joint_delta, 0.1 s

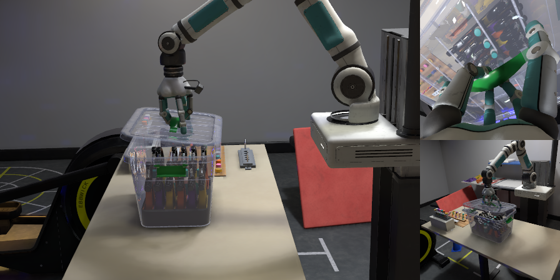R joints 13 23 101 0 57 -13, 577 -121 274, -1 1 -100, 100 -1 -1, 0, tips 0 -8 145, 91 -29 145, 6 6 143, -5 5 143, -91 -29 144. Torso joints 691. Base. Camera 436 1735 718, 2 -97 -26, -100 -1 -3

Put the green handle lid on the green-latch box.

R496531474493528505500t500506497i498500500m487494492r514493491l502501501 B500500500
